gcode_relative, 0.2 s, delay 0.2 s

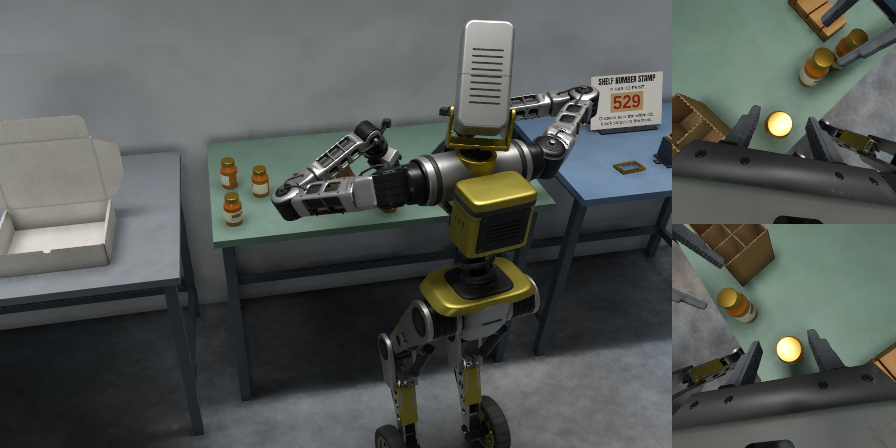R 394 -91 147, 32 49 -81, 84 -55 0, 64. L 377 65 148, 28 -51 -81, -88 -48 0, 64. Base. Camera -1128 790 1174, 75 -27 -60, -34 -94 1

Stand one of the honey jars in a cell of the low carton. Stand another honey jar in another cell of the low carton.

T1 G91 G1 X-0.2 Y-0.7 Z-16.9
T2 G91 G1 X-0.4 Y-0.5 Z-16.8
